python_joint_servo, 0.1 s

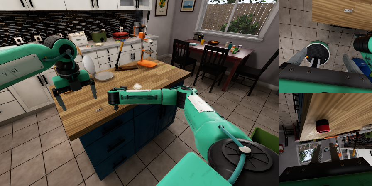R joints 67 45 -79 95 9 -102 -80, 714 -416 87, 51 -76 -40, 83 56 0, 25. L joints 104 4 -86 79 -78 97 -104, 571 -93 249, 0 0 -100, 0 -100 0, 110. Torso joints 668. Camera 126 -56 560, 64 -50 -58, -61 -79 0
right.servo_j([1.177, 0.789, -1.374, 1.656, 0.149, -1.778, -1.404])
right.gripper.move(0.025)
left.servo_j([1.807, 0.074, -1.498, 1.381, -1.357, 1.701, -1.811])
left.gripper.move(0.110)
torso.move(0.668)

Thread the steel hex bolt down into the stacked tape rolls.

right.servo_j([1.215, 0.784, -1.352, 1.728, 0.174, -1.866, -1.438])
right.gripper.move(0.065)
